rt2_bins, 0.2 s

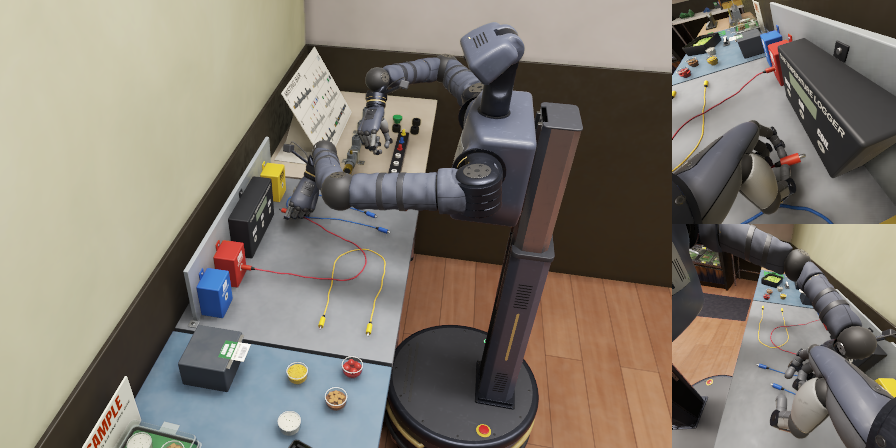R 339 -158 1049, -38 15 -91, 37 93 0, 14, tips 17 26 107, 17 68 107, 6 44 74, -10 40 66, -21 39 60. L 595 10 894, 41 -12 -90, 1 -99 14, 2, tips 19 -34 106, 21 -57 107, 6 -45 63, -10 -43 56, -22 -42 50. Base. Camera 144 1410 1985, 17 -77 -61, -98 -21 0

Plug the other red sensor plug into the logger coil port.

0 128 128 128 128 128 128 217 128 128 128 128 128 128 128 128 128 128 128 128 128 128 128 130 128 128 128 129 131 254 128 128 128 128 128 128 128 128 128 128 128 128 128 128 128 128 128 128
